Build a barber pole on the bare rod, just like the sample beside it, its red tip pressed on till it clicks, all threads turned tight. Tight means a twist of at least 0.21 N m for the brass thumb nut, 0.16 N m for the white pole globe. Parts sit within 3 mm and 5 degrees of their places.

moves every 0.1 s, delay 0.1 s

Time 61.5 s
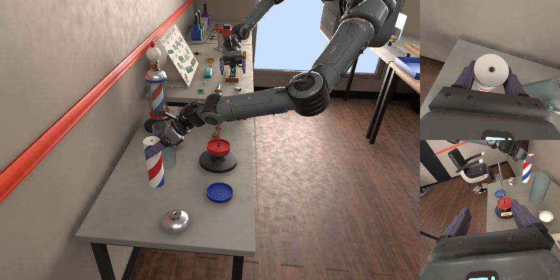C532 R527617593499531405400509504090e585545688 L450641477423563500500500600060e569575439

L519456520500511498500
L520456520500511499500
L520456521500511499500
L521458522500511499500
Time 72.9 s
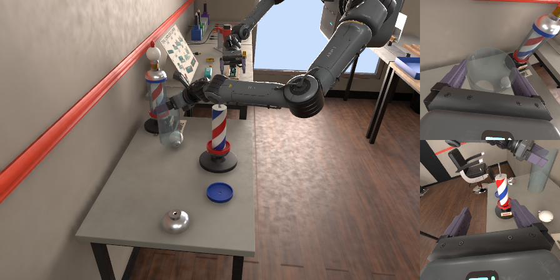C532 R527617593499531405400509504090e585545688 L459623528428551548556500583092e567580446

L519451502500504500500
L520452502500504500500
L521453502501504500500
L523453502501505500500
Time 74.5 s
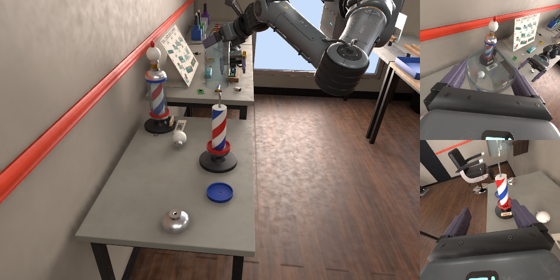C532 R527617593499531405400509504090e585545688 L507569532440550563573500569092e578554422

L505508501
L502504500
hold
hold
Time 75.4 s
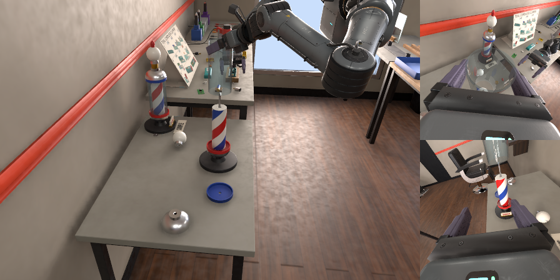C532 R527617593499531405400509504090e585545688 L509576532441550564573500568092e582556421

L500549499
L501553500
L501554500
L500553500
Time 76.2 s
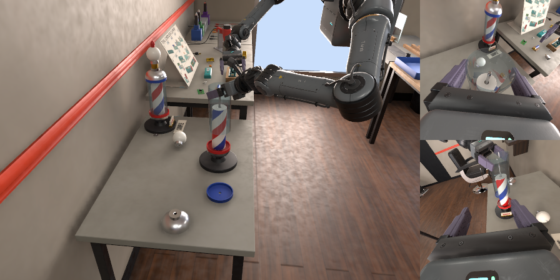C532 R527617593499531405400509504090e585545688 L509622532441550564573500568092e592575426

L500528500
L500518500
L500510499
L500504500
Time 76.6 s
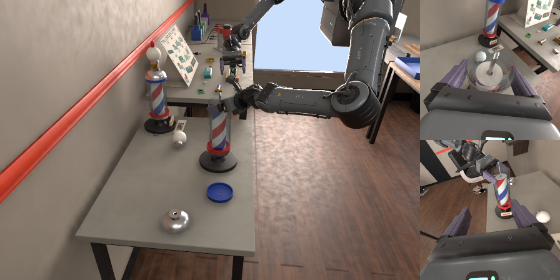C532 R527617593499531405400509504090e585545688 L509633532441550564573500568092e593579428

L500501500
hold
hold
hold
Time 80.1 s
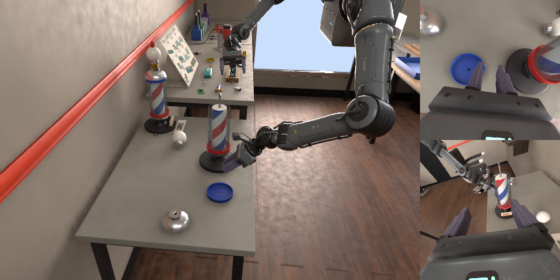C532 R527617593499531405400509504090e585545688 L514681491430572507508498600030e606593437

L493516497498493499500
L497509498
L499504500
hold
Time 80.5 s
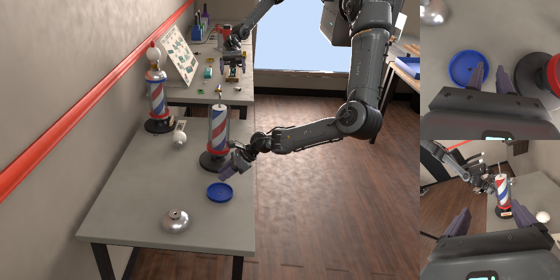C532 R527617593499531405400509504090e585545688 L512688490431573499499500600030e605597441

hold
hold
L499504500500499500500
L497509500
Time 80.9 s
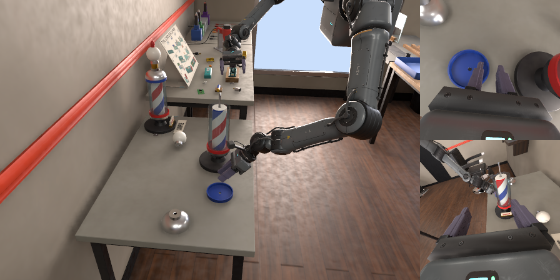C532 R527617593499531405400509504090e585545688 L511688490431573499499500600030e605597442

L495512501
L493514499
L495511499
L498507500
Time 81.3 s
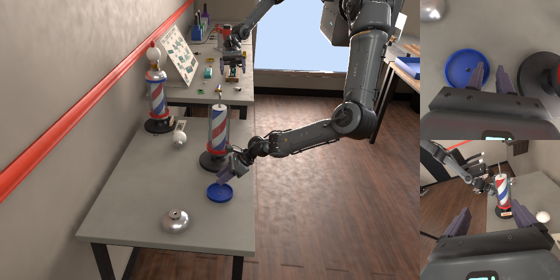C532 R527617593499531405400509504090e585545688 L509694490431573499499500600030e603600446

L499503500
hold
hold
L500500500500500499470
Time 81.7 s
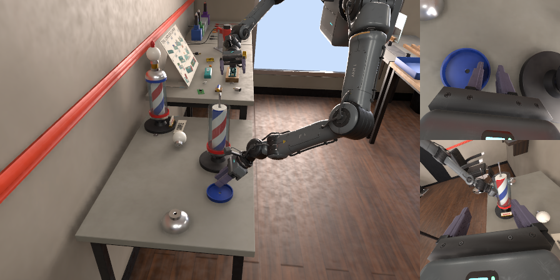C532 R527617593499531405400509504090e585545688 L508695490431573499499500600030e602600446

hold
hold
hold
hold
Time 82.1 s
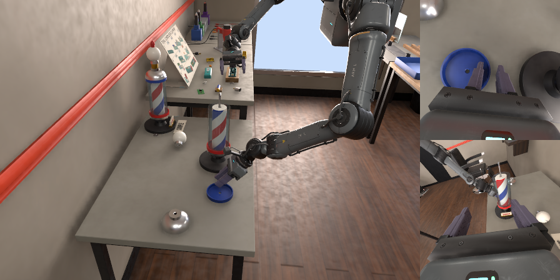C532 R527617593499531405400509504090e585545688 L509695490432573499499500600029e602600446

hold
hold
hold
hold
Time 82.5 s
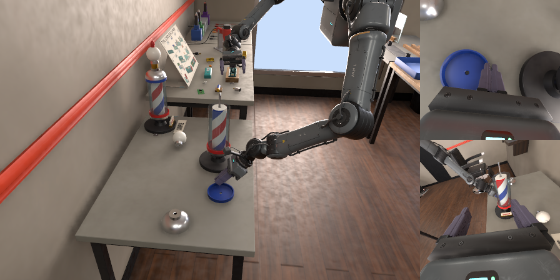C532 R527617593499531405400509504090e585545688 L509695490432573499499500600004e602600446

hold
R500499500499503497460 L500497500
R500497500497506494460 L500491500501500501500
R501495499494511489460 L499480500502500501500
R501493499491515484500 L497470500504499501500
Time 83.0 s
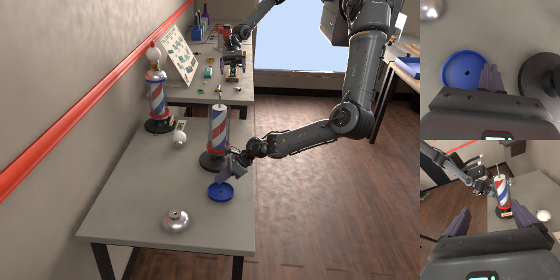C532 R527616593495528404402515510090e588548690 L509692490431573500499499600004e603598443

R501493499488517482500 L495461500508498501500
R500493500487518482460 L493455501511498502500
R500492500486517482500 L491451503512498502500
R501491500484516482500 L490451506514498502500
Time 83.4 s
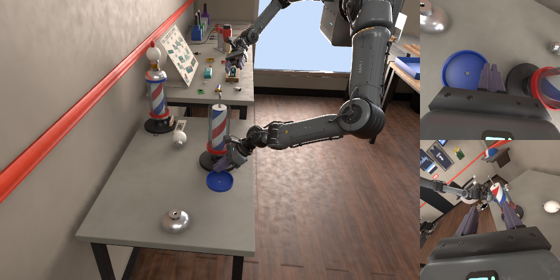C532 R527613592475515404415545529050e598553693 L506674490430571507496486599004e605590434

R501491501483515482500 L489450509515498502500
R501492501483514482500 L489450511514498502500
R501492501482513483500 L488452513513498501500
R501492501480512483500 L487453516513498501500
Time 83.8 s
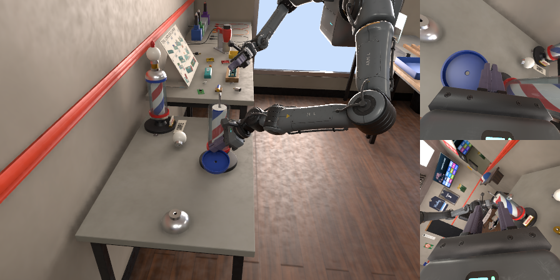C532 R527609593457501410439573530036e605559693 L501652494427566520493465593004e604582427

R501491501479511484500 L487454518513499501500
R501492501478511484500e505515495 L487454520513499501500
R501492502477510485500 L487455524514499500500
R501492502477509487500 L487456527514499499500e488505506
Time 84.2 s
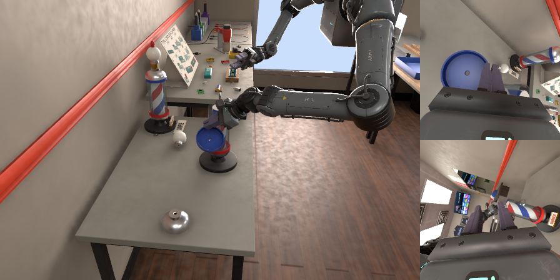C532 R528606593440486421464593511036e608566691 L496631503426560531492447584004e600579426

R501491502476508487500 L488457529514499499500
R502491502475507488500 L488459531514499499500
R502492502474506489500 L488460533514500499500
R502492502473506490500 L488461535513500499500
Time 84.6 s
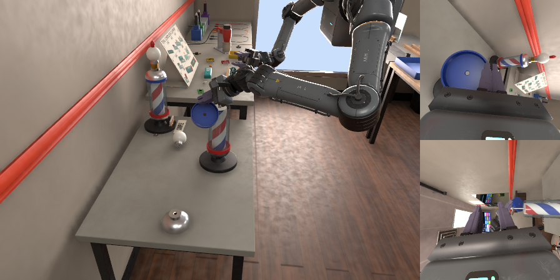C532 R529602594428472437482596478036e610575687 L490612516426553542489430571004e593583431

R502492503473505491500 L489463537513500498500
R503492503473504493500e503523483 L491466538514500497500
R503492503472504494500e502524481 L492468539514500497500
R503492502472503495500e509526479 L493469540514501498500
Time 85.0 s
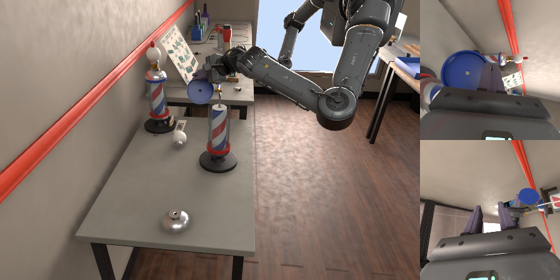C532 R530598596419460457492580441036e612586680 L486596533428546552487417554004e582588441

R503493502472502496500e521529477 L496470543514501497500
R504493503472502497500e529531473 L498472545514501497500
R504493504473501499500e532530470 L500474546514501497500
R503494504473501500500e528527468 L503476546513501496500
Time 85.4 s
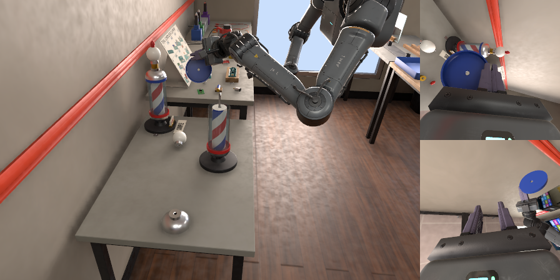C532 R531595597416450479493548413036e623599668 L484583552431536562484408536004e573593455

R503495503476501501500e524522468 L507478546513502496500
R503495502480500502500e518516473 L511481545513502496500
R503496502486500502500 L517484546513502496500
R502497502491500501500 L522486545513502495500
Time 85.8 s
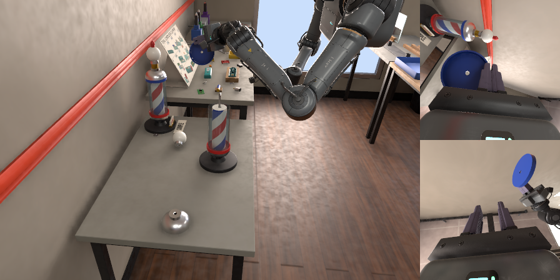C532 R532593598417445498492516402036e631606657 L488574573435528570478404517004e569597470

R501498501495500500500 L527489541512503495500
R500500500497500500500e506503494 L530492535511503496500
R500500499e506502496 L530496528510502496500
L528499521508502497500
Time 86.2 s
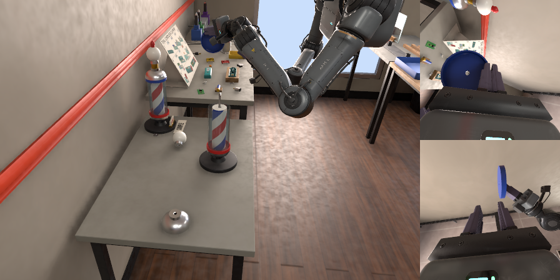C532 R533592599417444502492508401036e633608654 L500570590439519577471404501004e574603481

R500500500 L522499514505502498500
L515500509503501499500
L509500505
L504500502501500499500
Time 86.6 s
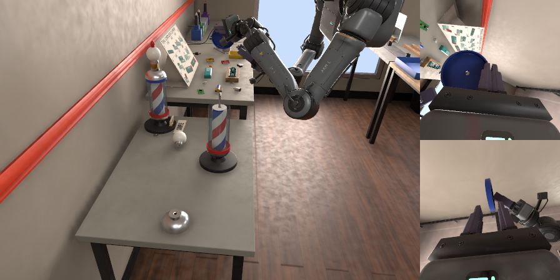C532 R533592599417444502492508401036e633607654 L508570596441515579469405495004e578606483

hold
hold
R498498501501500500500
R496495501502499500500 L500500500
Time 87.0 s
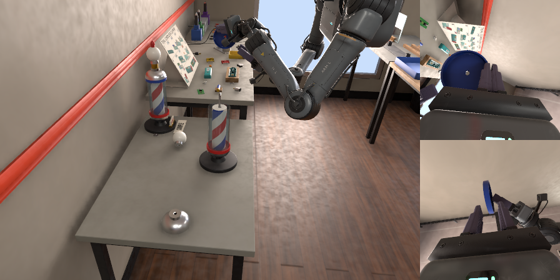C532 R533592599417444502492509401036e633607655 L509570596441515580468405494004e578606484

R492492502502499500500
R489491502502500500500
R489492501
R490493500
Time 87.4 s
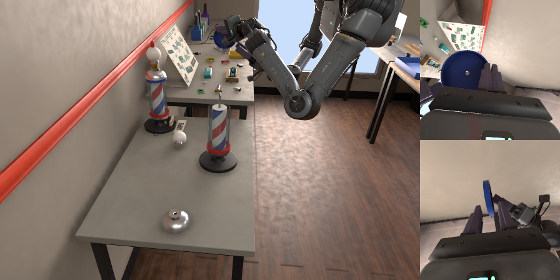C532 R529589599417444499493512401036e630606657 L509570596441515580468405494004e578606484

R493495500
R496497500
hold
hold
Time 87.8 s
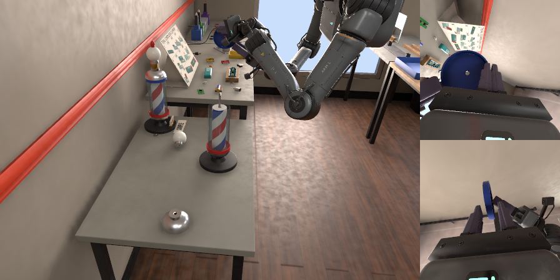C532 R526587599417444499493512401036e629606656 L509570596441515580468405494004e578606484

R500500500500500500464
hold
hold
hold
hold
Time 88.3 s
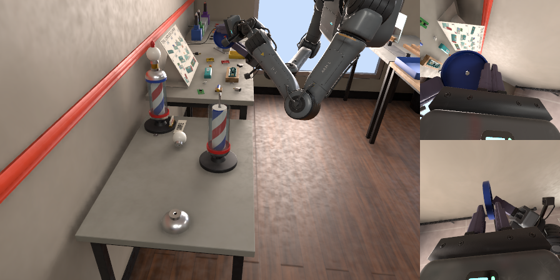C532 R526587599417444500493512401014e629606656 L509570596441515580468405494004e578606484

hold
hold
hold
L500500500500500500520
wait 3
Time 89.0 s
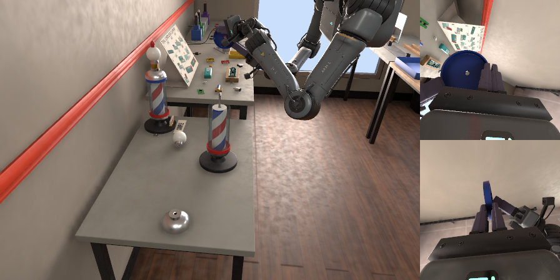C532 R526587599417445500493512401013e629606656 L509570596441515579468405494012e578606484

hold
hold
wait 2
R500499502 L499501496
R500499504 L499502490
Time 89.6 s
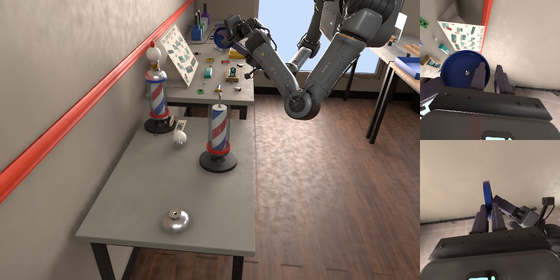C532 R526587599417445499493512401013e629606657 L509570596441515580468405494024e578606483

R500498507 L498504481499500501500
R501496510501500500500 L497508472497499502500
R499490507505499499500 L494513464493498504500
R497483501509499498500 L493517460488497506500
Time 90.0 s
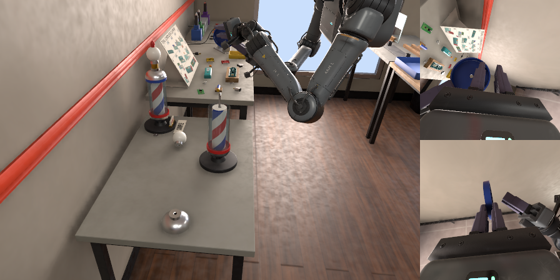C532 R526585603417445498493513401013e629604662 L508572586440516578470405497024e581605472

R494480486515499497500 L492520457485495507500
R493482469521498496500 L493524456484495508500e514492466
R493487458525497496500 L492526455484496507500e515491466
R493494452526496497500 L491526455483497507500
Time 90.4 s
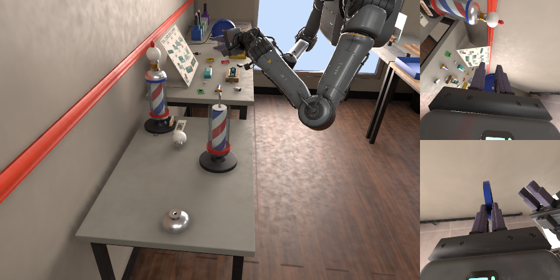C532 R524577594414452483497539408013e623599668 L505582566433526569480404518024e586601456

R493500450526496498500e477498498 L491526456482497507500
R494506449526495499500e475499495 L492528456482497506500
R494514451525494500500e476500493 L493529458482497505500
R494520452525493501500e476500492 L492528459482497505500
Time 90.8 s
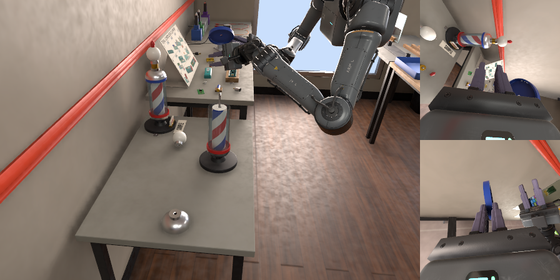C532 R521578572415466460504572431013e613599665 L501594547427537557488410543024e592594442

R495525455526493503500 L492528458482498505500
R496531458526492503500 L492530458482499504500
R497536462525491504500 L492530459482499503500
R497539467523490505500 L493530460482499503500
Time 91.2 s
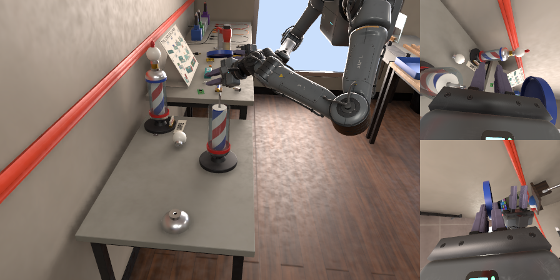C532 R519591552422482440506593464013e603599662 L498607528423546544493425566024e597587433

R497538474520491504500 L493531461482499503500
R499535480517492504500 L493532461481499502500
R499527486513494504500 L493532461481500501500
R499519492509495503500 L493533461481500501500
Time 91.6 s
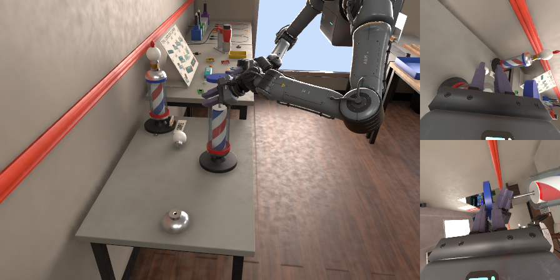C532 R518607541431496427501600493013e596597659 L494621511421553529495446584024e599582428

R500510495505497501500 L494534461480500500500
R500504498 L494534463480501499500
R500501499 L494534464481501499500
R500500500 L494533466483501499500
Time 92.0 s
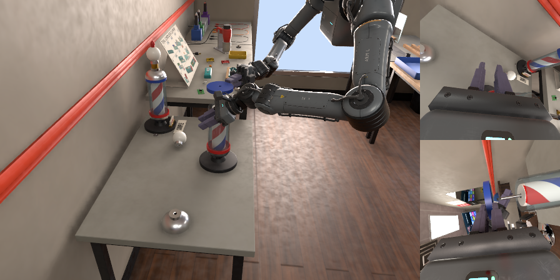C532 R518611539434500425500600500013e595597659 L492636494421560513496474596024e599580427

L496529472485501498500
L497524477487501498500
L497518483491500498500
L499513489494500499500
